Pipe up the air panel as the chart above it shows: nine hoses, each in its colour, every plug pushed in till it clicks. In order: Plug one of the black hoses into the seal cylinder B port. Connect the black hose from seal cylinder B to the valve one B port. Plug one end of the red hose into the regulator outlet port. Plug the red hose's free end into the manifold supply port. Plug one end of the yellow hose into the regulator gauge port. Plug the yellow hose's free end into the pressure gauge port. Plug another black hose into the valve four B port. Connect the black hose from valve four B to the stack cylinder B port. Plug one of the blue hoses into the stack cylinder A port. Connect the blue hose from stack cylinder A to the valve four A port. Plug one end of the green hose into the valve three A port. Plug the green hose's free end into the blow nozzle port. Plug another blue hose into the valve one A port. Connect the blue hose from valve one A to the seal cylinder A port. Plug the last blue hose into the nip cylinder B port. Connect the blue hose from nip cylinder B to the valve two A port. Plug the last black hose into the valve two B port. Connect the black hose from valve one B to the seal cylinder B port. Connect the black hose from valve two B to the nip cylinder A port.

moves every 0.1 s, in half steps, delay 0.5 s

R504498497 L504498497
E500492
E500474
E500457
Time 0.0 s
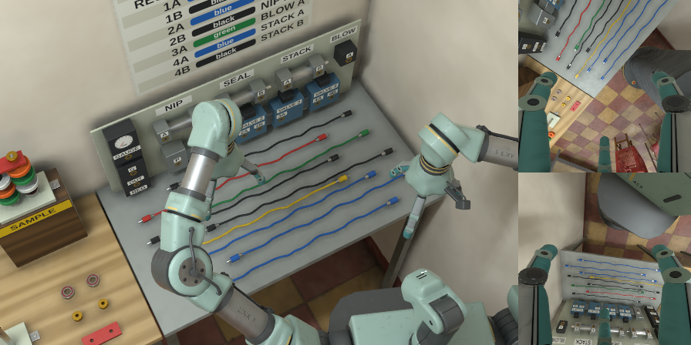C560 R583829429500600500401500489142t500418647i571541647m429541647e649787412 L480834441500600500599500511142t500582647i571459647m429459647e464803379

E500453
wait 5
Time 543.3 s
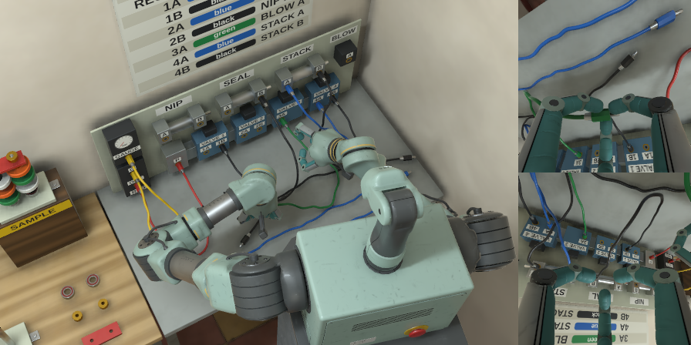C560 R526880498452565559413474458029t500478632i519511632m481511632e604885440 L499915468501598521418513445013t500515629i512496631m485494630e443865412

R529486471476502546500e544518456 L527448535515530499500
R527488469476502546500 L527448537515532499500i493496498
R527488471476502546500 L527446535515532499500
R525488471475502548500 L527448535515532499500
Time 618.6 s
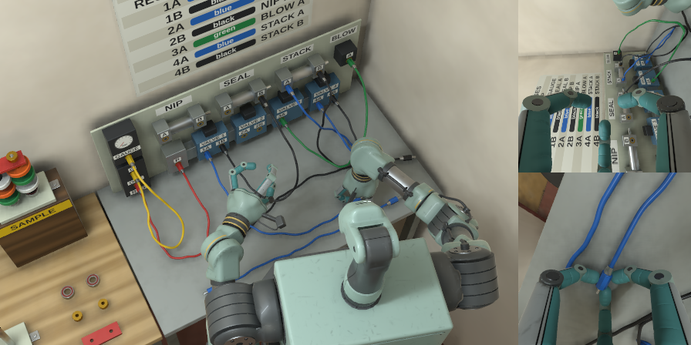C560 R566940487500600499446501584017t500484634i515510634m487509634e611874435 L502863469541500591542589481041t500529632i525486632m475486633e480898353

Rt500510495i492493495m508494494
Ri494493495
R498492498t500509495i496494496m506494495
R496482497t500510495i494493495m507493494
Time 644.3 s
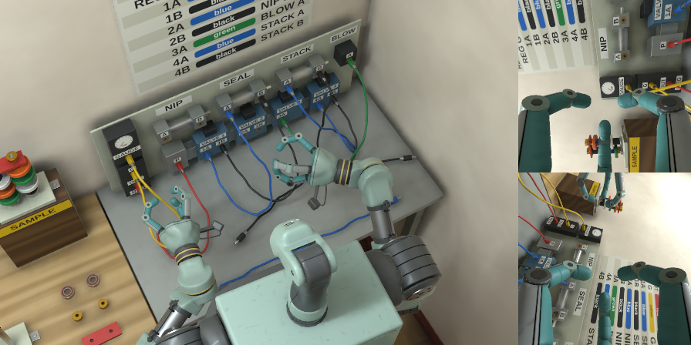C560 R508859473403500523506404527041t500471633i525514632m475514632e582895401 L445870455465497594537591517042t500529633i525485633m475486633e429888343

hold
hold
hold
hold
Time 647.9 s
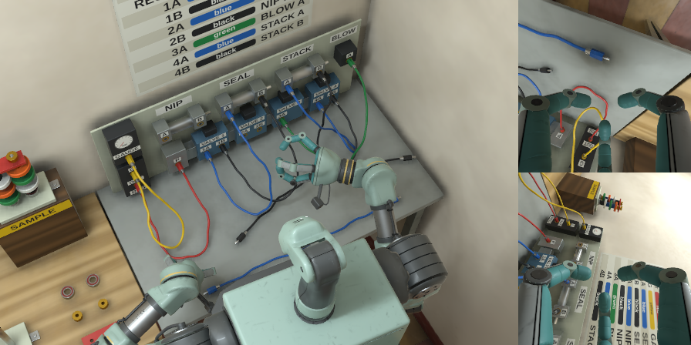C560 R509859474403500523507404527041t500471633i525514632m475514632e582895401 L455919422499591541471539412042t500529633i525485633m475486633e409873345

L529518493471518503500
L522512494480514502500
L512506497
hold
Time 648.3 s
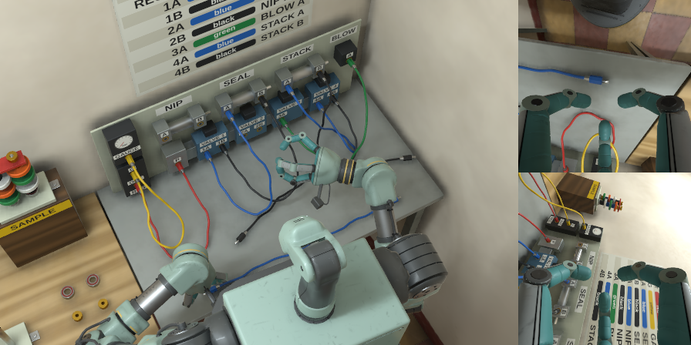C560 R509859474403500523507404527041t500471633i525514632m475514632e582895401 L462925420501598518457516411042t500529633i525485633m475486633e413874358

L503500499498500499500
L501498498
hold
hold
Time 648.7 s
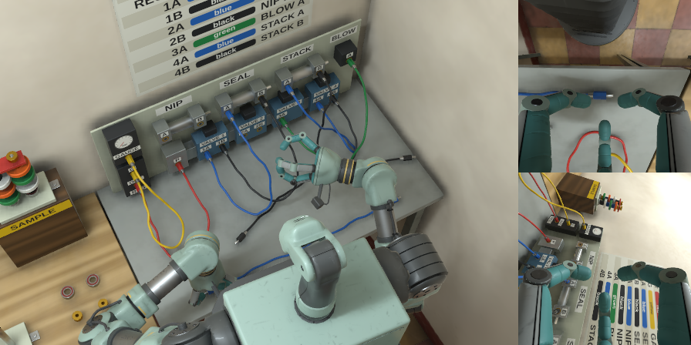C560 R510859474403500523507404527041t500471633i525514632m475514632e582895401 L466928419500600502447501415042t500529633i525485633m475486633e417874368

Rt500506500i496498500m504498500 L501508498
L501520498500502500500
Ri496498500m504498500 L502536496
Rt500501499i498499499m502499499 L502546496499502502500
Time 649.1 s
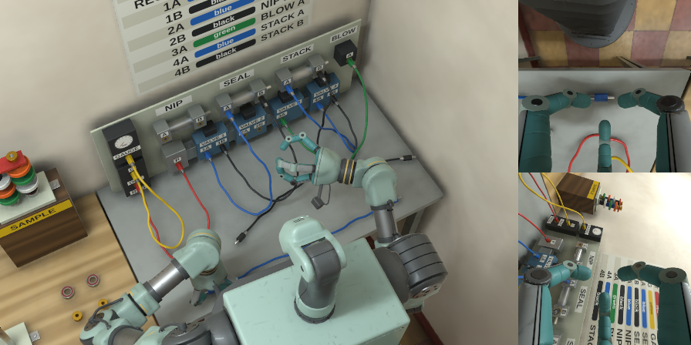C560 R509859474403500523507404527041t500471633i525514632m475514632e582895401 L467929419500600500447500415042t500529633i525485633m475486633e417874369

Rt500504498i495497497m506497497 L502546496499502502500
Rt500499499i498499499m502499499 L502540496
Rt500503499i494497498m506497498 L501528498
Rt500499501i500500501m500500501 L501520498t500495500i496502500m504502500
Ri502501502m498501502 Lt500488500i490506500m510506500
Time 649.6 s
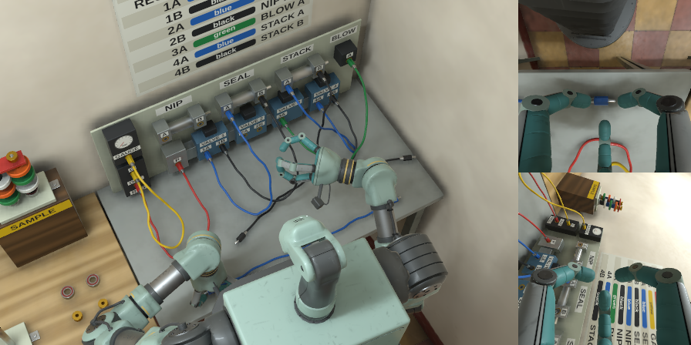C560 R510859474403500523507404527032t500476633i521512632m479512632e582895401 L467931419501600500446500416042t500529633i525485633m475486633e418875368

L500504500t500488500i490506500m510506500
Rt500499501 L497500503t500490500i490506500m511506500
L496500505t500492500i491506500m509505500
L496500505t500503499i498501499m502501499
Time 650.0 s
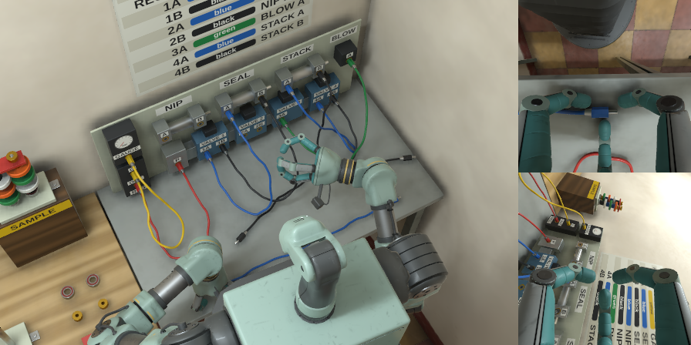C560 R510859474403500523507404527024t500478631i517510630m483510631e582895401 L467939419500600499446499416042t500528633i525485633m475486633e421878367

L496502505t500501497i494502495m506503495
L496504505t500497494i489504491m510505491
L496502505t500495495i488505491m512506491
Li489504493m511505493
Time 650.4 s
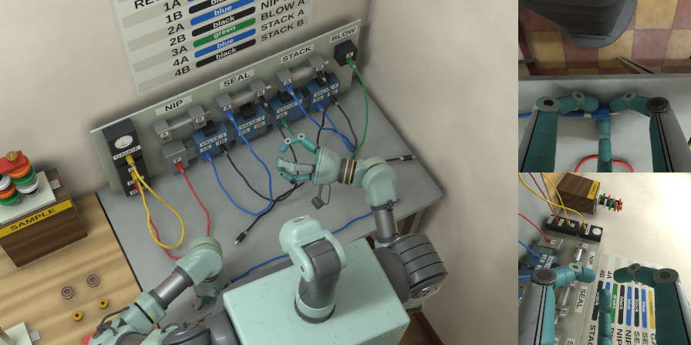C560 R510859474403500523507404527029t500477632i519511632m481511633e582895401 L467940419500600500446500416018t500516633i516491633m484491633e421878366

Lt500497498i491502495
Li492499497
Lm511505493
hold
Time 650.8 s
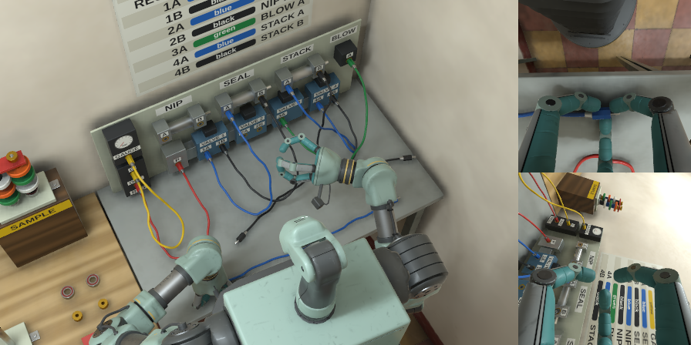C560 R510859474403500523507404527029t500477633i519511632m481511633e582895401 L467940420500600499446499416016t500516630i514494631m485493631e421878367

L501494498i492498497m511506493
L501486498
L501472498
L501456498m511506492
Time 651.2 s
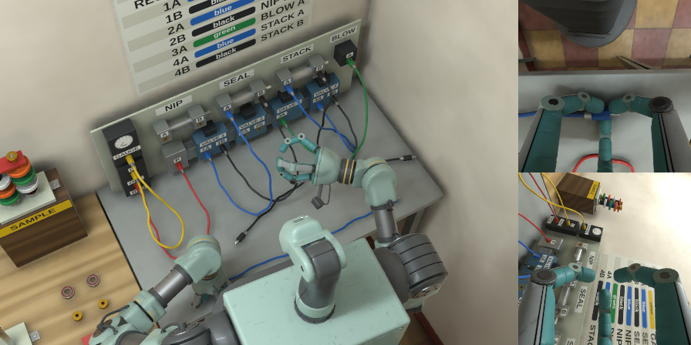C560 R510859474403500523507404527029t500477633i519511632m481511633e582895401 L466940421500600500446500416013t500515629i513497629m486493631e421878367

L504438502503504499500i492498497
L505424513504510500500
L508414527509518499500
L509410545513526501500i492498497m511507492e490466550
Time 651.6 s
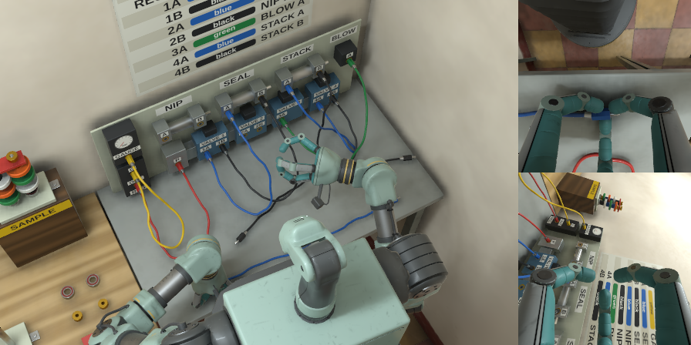C560 R509859474403500523507404527029t500477633i519511632m481511633e582895401 L466939421500600500446500416013t500515629i512497629m485493631e421878367

R500498496 L512410559515534500500e496466555
R499500491 L514410573519542502500e502468557
R496500483500502500500 L516412581520546500500i492497497
R493502475 L514412584522548500500
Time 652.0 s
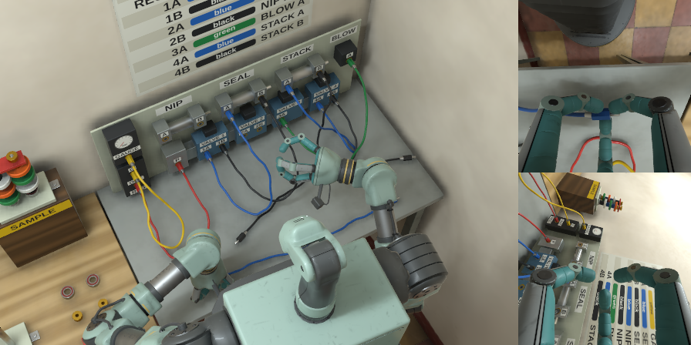C560 R509859474403500523507404527029t500477633i519511632m481511633e582895401 L467930422500600501443501418013t500515629i512496629m485493631e419875369

R487504469500504500500 L514412584522548500500m512506491
R485506463500504500500 L514412584522548500500
R485506459500504500500 L514412584522548500500
R485508459500504500500 L514412584522548500500t500498499e515472546
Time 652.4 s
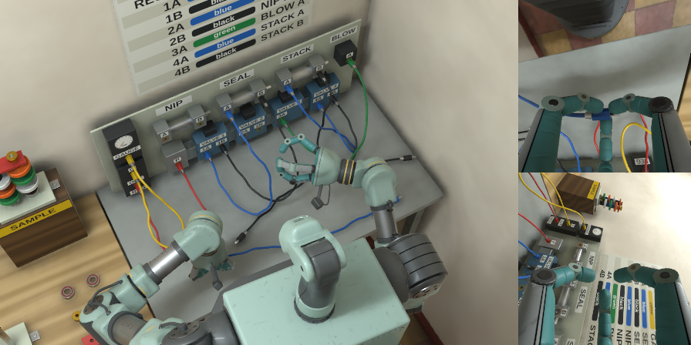C560 R509860473403500523507404527029t500477633i519511632m481511633e582895401 L468916432501600510429507430013t500515629i512496629m485494631e417869378

R485508459500504500500 L514412584522546499500m512507491
R485508459500504500500 L514414584522546499500
R485508459500504500500e474504454 L512418579522544500500
R486506461500504500500e473504456 L511426572520540500500
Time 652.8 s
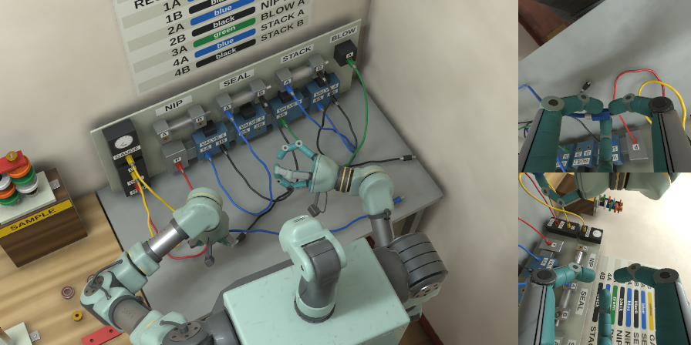C560 R507861469403500525507404527029t500477633i519511632m481511633e580896396 L471903446504598521413514453013t500515629i512496629m485494631e418863387

R488506467e475502461 L508438558517534501500m512507490
R492504473500502500500 L507452544513526501500
R494502482 L506468527508516501500i493497498
L503482512504508500500
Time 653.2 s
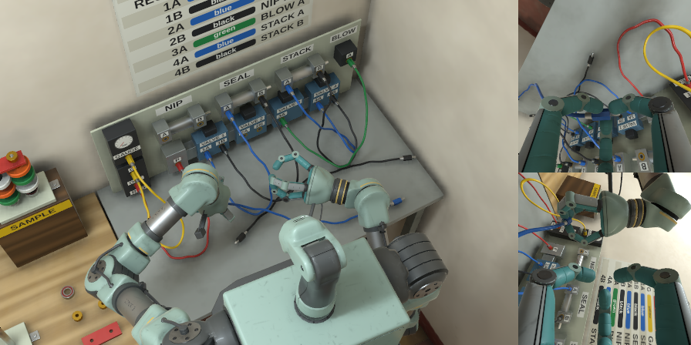C560 R505862463404500527508404527029t500477633i520511632m481511633e577897388 L473889460512595530404518479013t500515629i512496629m485494631e420858394

hold
R500496496
hold
hold
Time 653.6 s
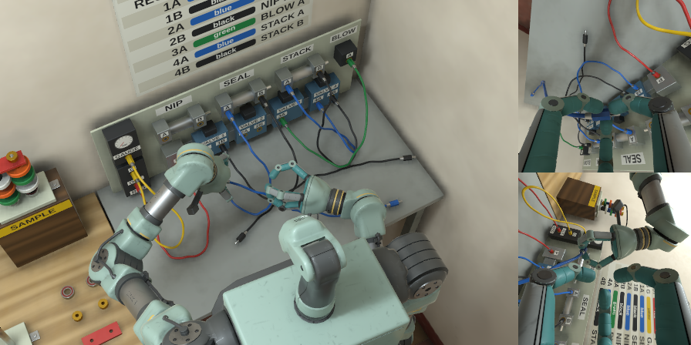C560 R503864458404500529508404527029t500477633i520511632m481511633e574898381 L475880470517592535402519499013t500515629i512496629m485494631e423854400

hold
R501498498e528500512
Re557496520
Re585492530
Re592488535
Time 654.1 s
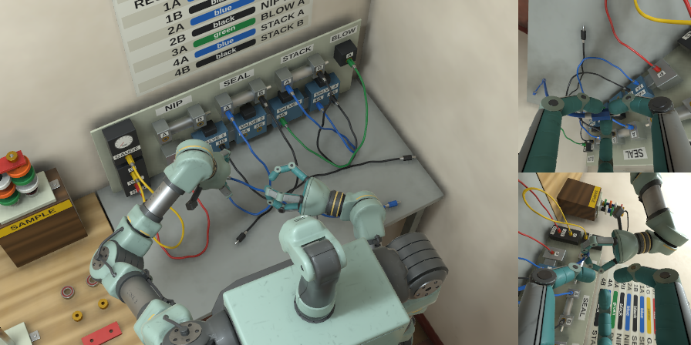C560 R503864457404500529508404527029t500477633i520511632m481511633e573898380 L475878471518591536402519501013t500515629i512496630m485494631e423853401

Re595482538
Re591478541
Re577478539
hold
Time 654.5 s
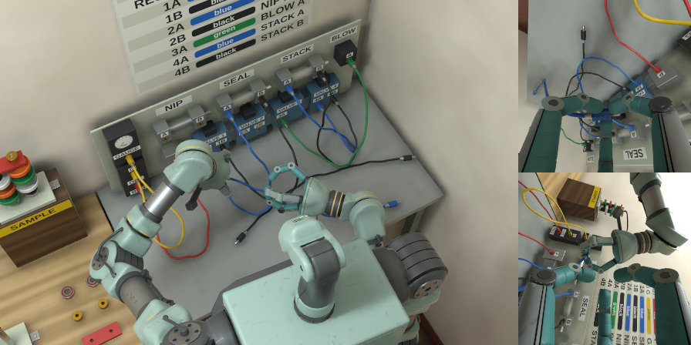C560 R503864457404500529508404527029t500477633i520511632m481511633e576898381 L475878471518591536402519501013t500515629i512496630m485494631e423853401

hold
hold
Lt500498500i493496498m513507489
hold
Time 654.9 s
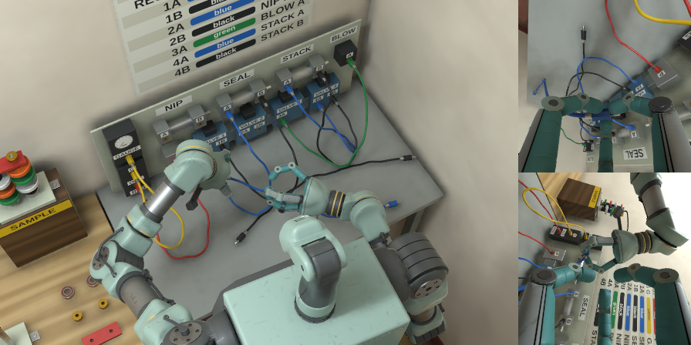C560 R503864457404500529508404527029t500477633i520511632m481511633e591895386 L475878471518591536402519501013t500515629i512496630m485494631e423853401

hold
Lm512506490
R499498497
R492506503496502500500
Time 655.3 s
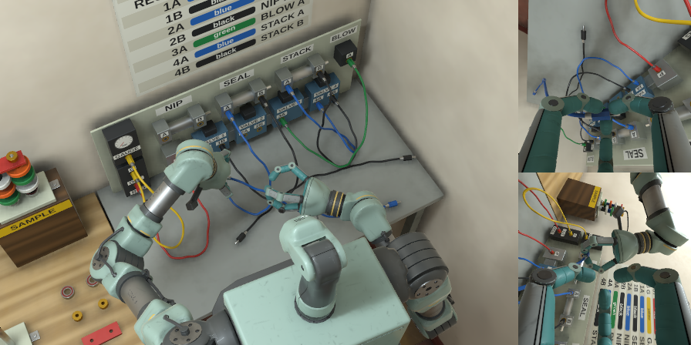C560 R503864457404500529508404527029t500477633i520511632m481511633e598893389 L475878471518591536402519501013t500515629i512496630m485494631e423853401

R482518507490504502500 Lm513507490
R464536517482506506500 Li494497498
R448550526476506510500 L499498497
R433552535476506510500
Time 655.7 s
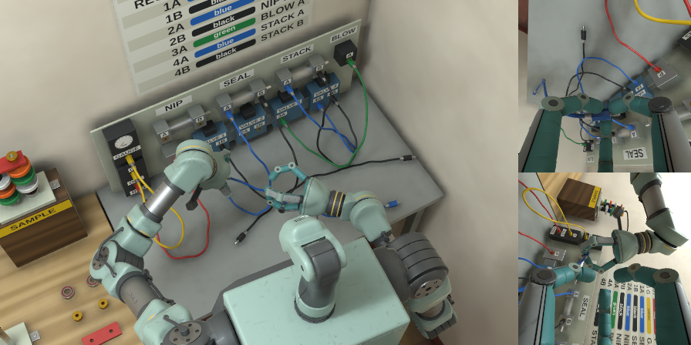C560 R503864457404500529508404527029t500477633i520511632m481511633e598893389 L475878471518591536402519501013t500515630i512495630m485494630e423853401

R424548540479506508500
R423532539
R426518536493502501500e419506531
R437506530
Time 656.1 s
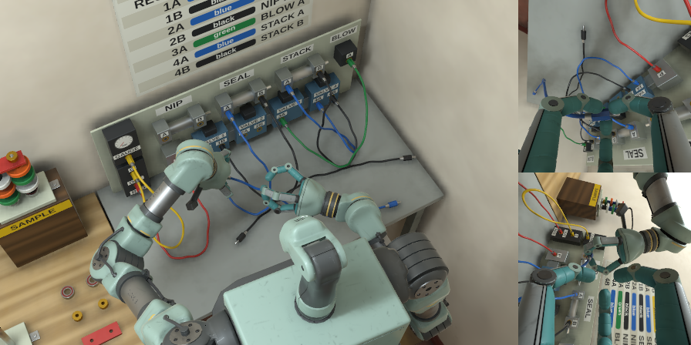C560 R500867459405500531511406532029t500477633i520511632m481511633e595894388 L475878471518591536402519501013t500515630i512495630m485494630e423853401

R449500522498500499500
R466496514 Li494496498
R477496508
hold
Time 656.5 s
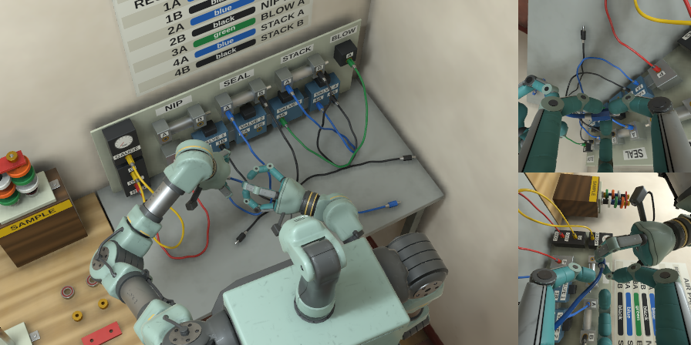C560 R488875465406499534516411542029t500477633i520511632m481511633e583897389 L475878471518591536402519501013t500515630i512495630m485494630e423853401

Lt500497498i492503494m511504494
hold
Rt500505500i496498500m504498500 Li492502495
Rt500506500m504497500 Lm511505494
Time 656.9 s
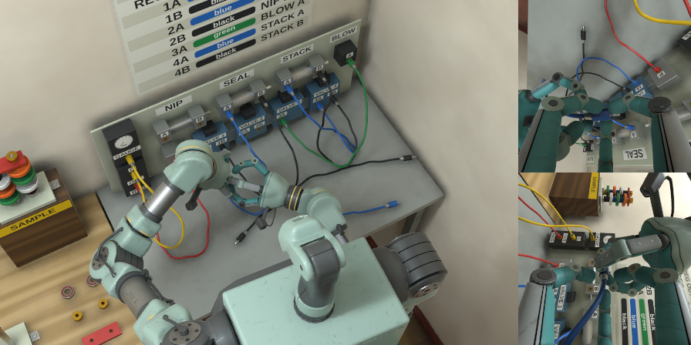C560 R480875469406500534516411543029t500477633i520511632m481511633e573897393 L475878471518591536402519501013t500515630i512495630m485493630e423853401

Ri496498500m504497500 Li492500496
Rt500504500i496497500m504497500 Lt500498499m511506493
Rt500503500i496497500m505498500
Rt500503500i496497500m505498500
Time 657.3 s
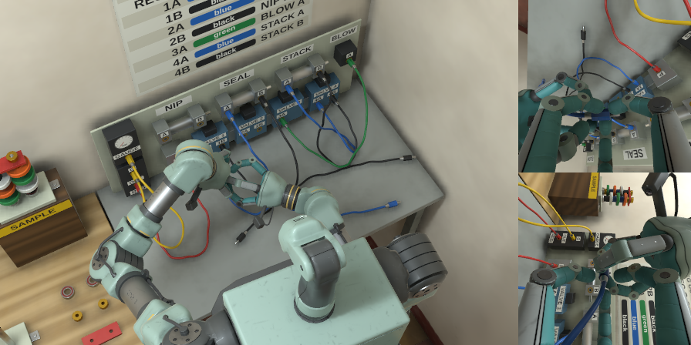C560 R479875470406500534516411543029t500477633i520511632m481511633e572897394 L475878471518591536402519501013t500514629i512497629m485493630e423853401

Rt500504500i495498500m505498500
Rt500504500i495498500m504497500
Rt500499500i495498500m504497500 Li492499497
Rt500499500i498499500m505497500
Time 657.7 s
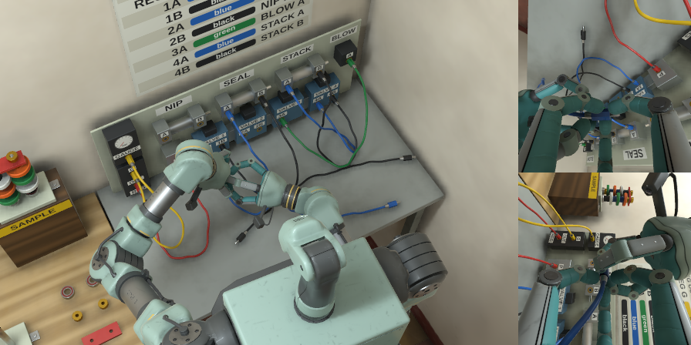C560 R479875470406500534516411543017t500484633i515508633m485508633e572897394 L475878471518591536402519501013t500514629i512497629m485493631e423853401

Rt500504498i496497497m504498497
Rt500511493i489493490m511494490 Li492499496
Rt500514491i485491486m514492486 Lm511506492
Ri484491486m515491486
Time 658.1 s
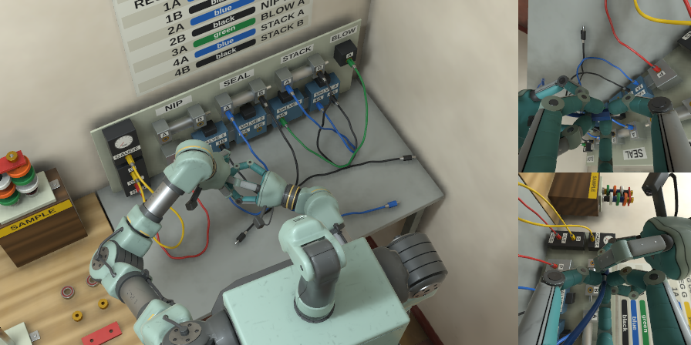C560 R479875470406500534516411543007t500487633i510506633m491506633e572897394 L475878471518591536402519501013t500514629i512497629m485493631e423853401

Rt500513491
Rm516491486
Rt500514490i483490485m516490485
Li492498497
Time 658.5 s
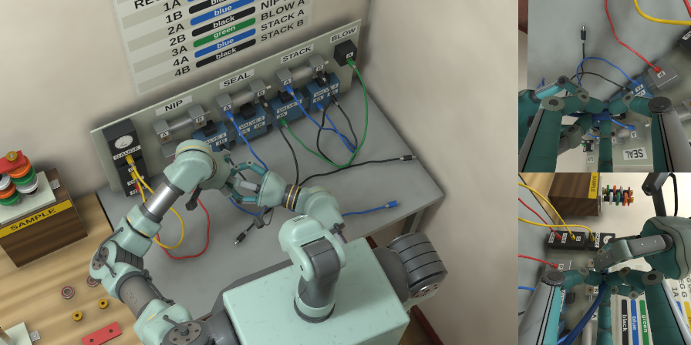C560 R479875470406500534516411543005t500488633i509505633m492504633e572897394 L475878471518591536402519501013t500514629i512496629m485493631e423853401

Ri482489484m517490484
Rt500515490 Lm512507492
Rt500515489i481489483m518489483
hold
Rt500515489i481488482m519489482
Rt500516488i480488481 Lm512507491
R503496499m519488481
Ri479487480m520488480
Rt500517487 Li492498497
Ri479487479
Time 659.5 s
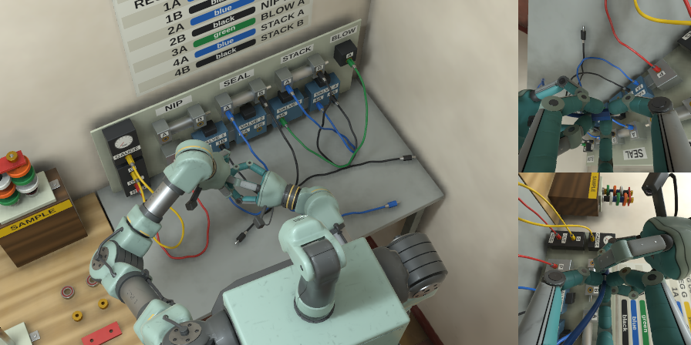C560 R479875470406500534516411543005t500488633i509506633m492505633e572897394 L475878471518591536402519501013t500515629i512496629m485493631e423853401

Ri478487479m521487479
hold
Lt500499500i496499499m507504496
Lt500499500i499500500m501500500
Lt500502500i501499500m499499500
Lt500503500i502498500m498499500
Lt500504500i504498500m498499499
Lt500509501i509494501m494496500
Lt500510502i511492502m491493500
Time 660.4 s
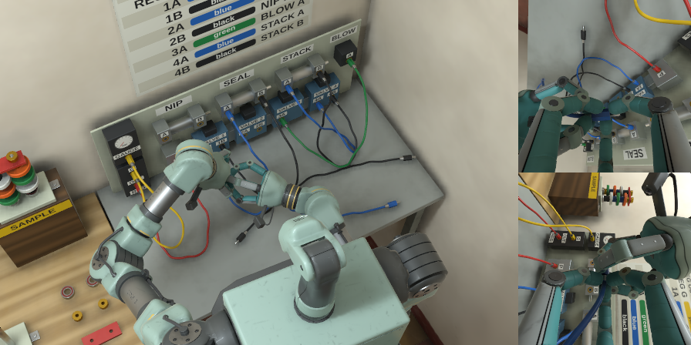C560 R479875470406500534515411543005t500488633i509506633m492505633e572897394 L475878471518591536402519501013t500515629i512496629m484494631e423853401

Li509493502m493494501
Lt500505502i505495502m497497501
hold
hold
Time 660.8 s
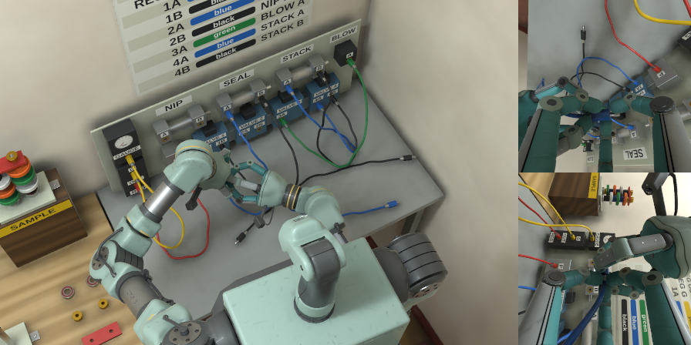C560 R479875470406500534516411543005t500488633i509506633m492505633e572897394 L475878471518591536402519501019t500517630i514495630m482492631e423853401

hold
hold
Li501498500
Li501498501
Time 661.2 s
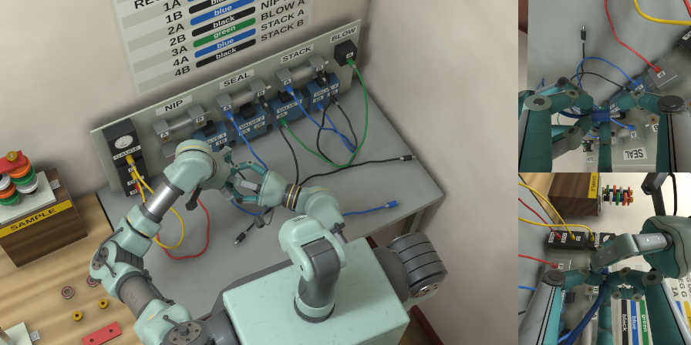C560 R479875470406500534516411543005t500488633i509506633m492505633e572897394 L475878471518591536402519501040t500527632i524487632m474486632e423853401

L501496498
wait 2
R499498497 L502496496
Li500498500
L501490494
L498480490
L494464484
L490446478
L484434471502496496500i500501500
L482432471501490492500e464464493
L477444473501482483500
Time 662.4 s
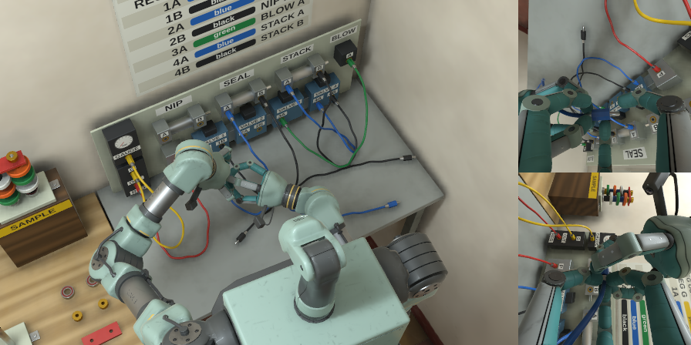C560 R479875470406500534516411543005t500488633i509506633m492505633e572897394 L475878471518591536402519501042t500529633i525486633m475486632e423853401

L474460478502474475500
Re513498514 L478476484502474475500
Re547492537 L487488490502482481500
Re576484563
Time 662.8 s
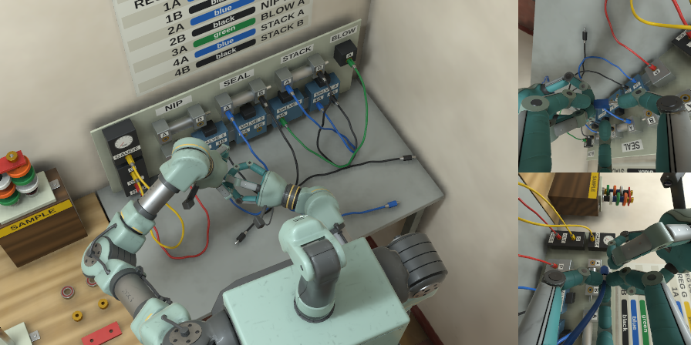C560 R479875470406500534516411543005t500488633i509506633m492505633e572897394 L473871468518591537402520501042t500529633i525484633m475486632e419848401

Re589474577
Re587466583
Re577462580
Re566460576
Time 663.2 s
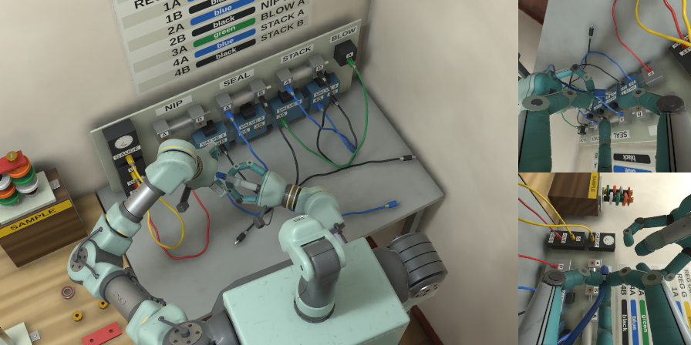C560 R479875470406500534516411543005t500488633i509506633m492505633e572897394 L470864465524588540405530490042t500528633i525485633m475486632e413846397

Re553462570
Re542464564
Re533466555
Re527470549
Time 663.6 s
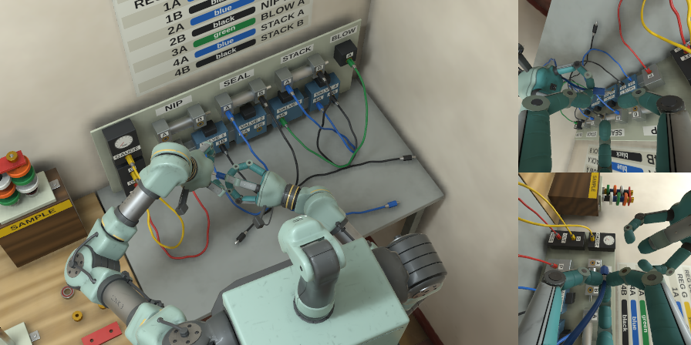C560 R479875470406500534516411543005t500488633i509506633m492505633e585894404 L469863465526587541407534486042t500528633i525485633m475486632e412847396

Re521472542
Re517474538
Re514476534
Re511478531
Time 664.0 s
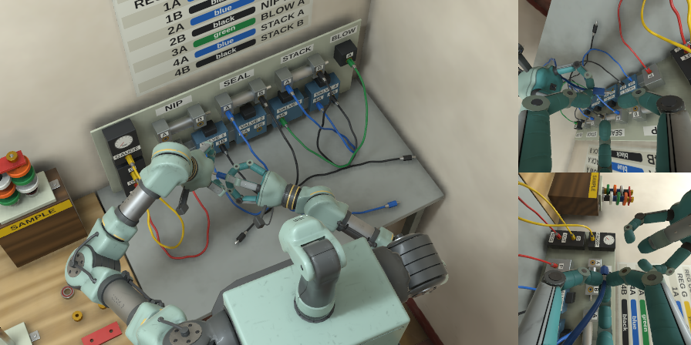C560 R479876470406500534516411543005t500488633i509506633m492505633e594888415 L469864465526587541407534486042t500528633i525485633m475486632e412847396

Re510480528
Re508482527
Re507482525
Re505482524
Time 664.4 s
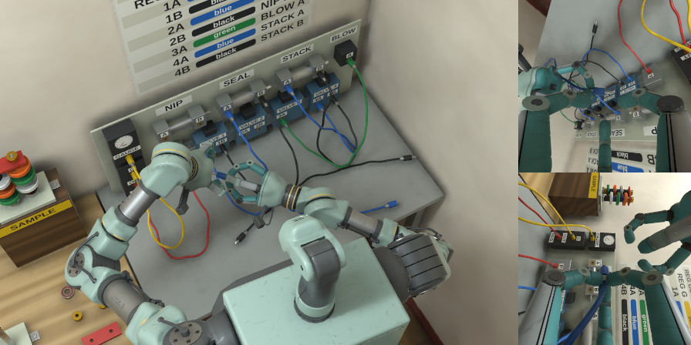C560 R479875470406500534516411543005t500488633i509506633m492505633e598884421 L469864465526587541407534486042t500528633i525485633m475486632e412847396

Re505482524
Re505482524
Re503484523
R499498502498504499500 L494494493501490492500
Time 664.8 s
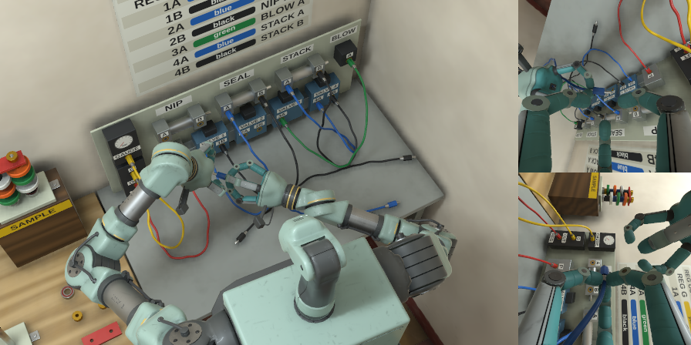C560 R479876470406500534516411543005t500488633i509506633m492505633e600881425 L469863465526587541407534486042t500528633i525485633m475486632e412846396

R497498507496508500500 L485490489502478479500
R491500516489516500500e477512497 L476488485504468469500
R485502524485524500500e463522489 L472486484504464465500
R481504533480534500500e447532482 L472486484505464463500
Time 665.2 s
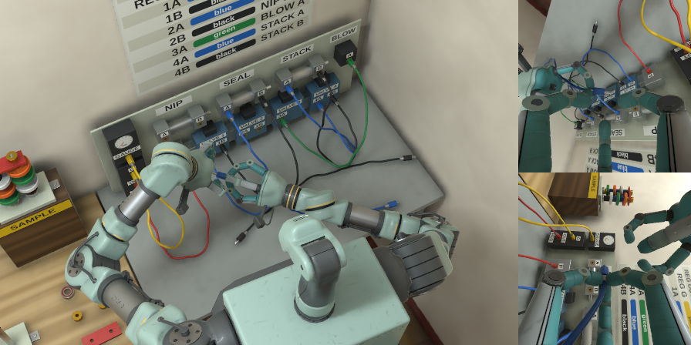C560 R479875470406500534516411543005t500488633i509506633m492505633e602878428 L469863465526587541407534486042t500528633i525485633m475486632e412846396

R478506543476540501500 L471486486505464463500
R478508547473544502500 L474486485505462463500
R476508551473546502500 L474486485505462463500
R476510551477546503500 L474486485504462465500e498538449
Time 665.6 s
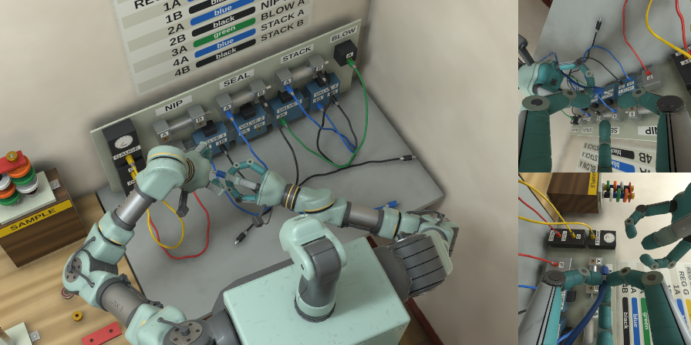C560 R479876471407500537517412544005t500488633i509506633m492505633e601878429 L467863464529585544412542478042t500528633i525485633m475486632e410848392

R475514554481546505500 L474486485505462463500
R478520558489546511500 L476486485505462463500
R478526562496544514500e374532429 L476486485505462463500
R479530565504542517500e372522428 L478488486505464463500
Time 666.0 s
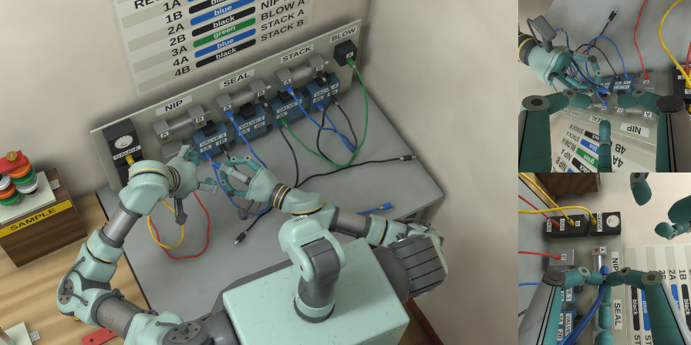C560 R476877477414505552525417549005t500488633i509506633m492505633e592883426 L464861462535578552426557465042t500528633i525485633m475486632e407854384

R478530567507538518500e369510435 L478488484505466463500
R476526562509530515500e380498451 L481492483506468461500
R477520553508522512500e401488477 L484496480508470460500
R480512542e434484502 L490502478511472459500
